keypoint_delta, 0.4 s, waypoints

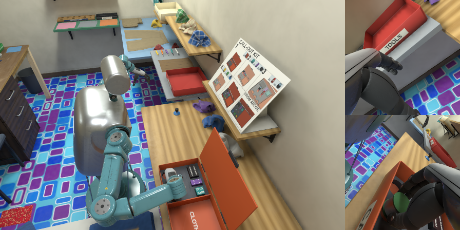R -16 960 572, -2 99 14, -13 -14 98, 32, tips 15 22 124, 21 69 125, 4 69 125. L -237 906 1378, 0 100 0, -94 0 -34, 96, tips 15 12 123, 21 -106 124, 4 -106 125. Base. Camera 1012, 0 66 75, 100 0 0

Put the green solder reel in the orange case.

R500507499498498515502503486t501510498i500494499m500498499 L500500500500500500500500500 B500500500
